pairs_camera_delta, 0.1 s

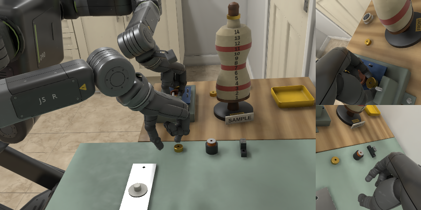R 23 74 725, 10 87 49, 88 -31 37, 15, tips 15 26 124, 15 68 126, 7 43 74, -10 40 66, -21 39 60. L 51 -25 990, 10 87 48, -72 40 -57, 11, tips 14 -28 124, 16 -64 126, 6 -44 69, -9 -40 61, -21 -39 55. Base. Camera 518, -10 -87 -48

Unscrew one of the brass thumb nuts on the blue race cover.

R: position x=+0 y=+0 z=+0 grip=+1 thumb thumb_x=+0 thumb_y=+0 thumb_z=+0 index index_x=+0 index_y=+0 index_z=+0 middle middle_x=+0 middle_y=+0 middle_z=+0 ring ring_x=+0 ring_y=+0 ring_z=+0 little little_x=+0 little_y=+0 little_z=+0 | L: position x=+0 y=+0 z=+0 rotation rx=+2.2 ry=+18.3 rz=+10.1 grip=+3 thumb thumb_x=+1 thumb_y=+3 thumb_z=+0 index index_x=+0 index_y=-2 index_z=+0 middle middle_x=+0 middle_y=+0 middle_z=+0 ring ring_x=+0 ring_y=+0 ring_z=+0 little little_x=+0 little_y=+0 little_z=+0 | base forward=+0 left=+0 turn_left=+0.0
